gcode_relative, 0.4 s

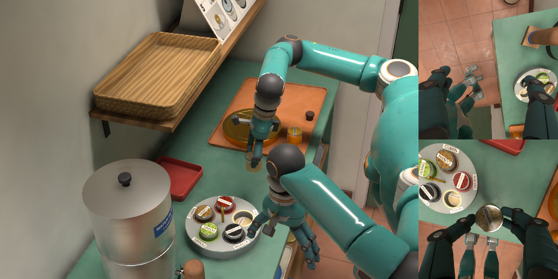R 480 -41 158, 18 1 -98, 11 -99 0, 42, tips 0 -29 145, 12 29 146, -12 30 146. L 384 338 227, 0 0 -100, 92 -40 0, 126, tips 0 75 145, 12 -74 147, -12 -74 147. Camera 372 1082 1087, 16 -78 -61, -99 -16 -6

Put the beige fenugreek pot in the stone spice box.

T1 G91 G1 X13.1 Y94.2 Z-29.8 A-0.4 B-0.1 C5.9 S26.7
